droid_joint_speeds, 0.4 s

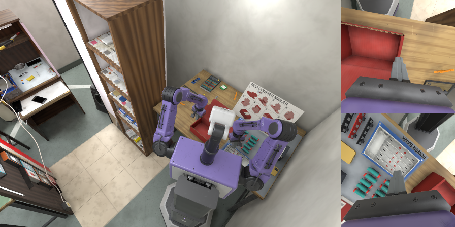R joints 152 7 22 128 -16 -49 29, 350 -168 257, -15 -11 -98, -44 90 -3, 0. L joints 143 6 21 107 -14 -49 22, 477 139 265, 0 0 -100, 43 90 0, 0. Torso joints 794. Base. Camera -334 40 1442, 54 21 -82, 37 -93 0

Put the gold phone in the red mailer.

[0.19, -0.14, -0.24, 0.09, 0.28, 0.13, -0.80, 1.00, 0.00, 0.00, 0.00, 0.00, 0.00, 0.00, 0.00, 1.00, -0.001, 0.000, 0.000, 0.000]
